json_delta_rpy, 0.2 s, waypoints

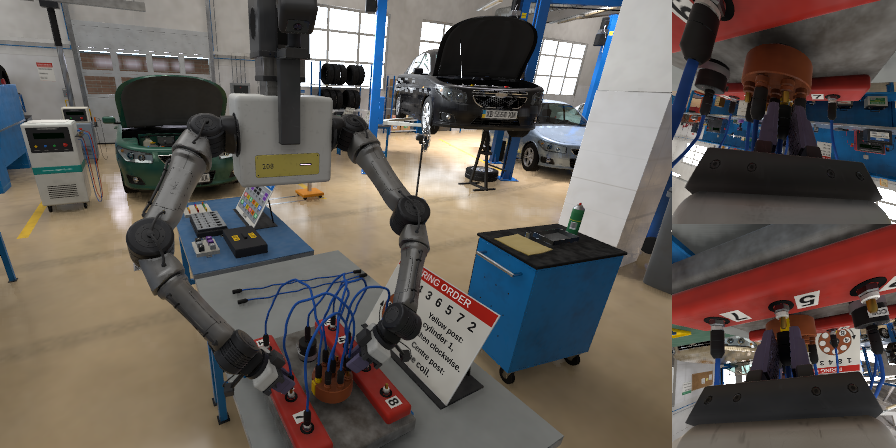R 506 -130 141, 0 64 -77, -100 0 0, 17. L 535 47 173, -24 -59 -77, 92 -38 0, 16. Base. Camera 1182 -300 849, -85 37 -37, 38 92 4

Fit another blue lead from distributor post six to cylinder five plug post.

{"right": {"position": {"x": -0.1, "y": -0.1, "z": -9.9}, "rotation": {"roll": -0.6, "pitch": 0.0, "yaw": -0.4}, "grip": 0.00}, "left": {"position": {"x": 0.4, "y": -0.6, "z": -9.8}, "rotation": {"roll": 0.3, "pitch": -0.3, "yaw": 0.8}, "grip": 0.00}, "base": {"forward": 0.1, "left": 0.3, "turn_left": 0.0}}
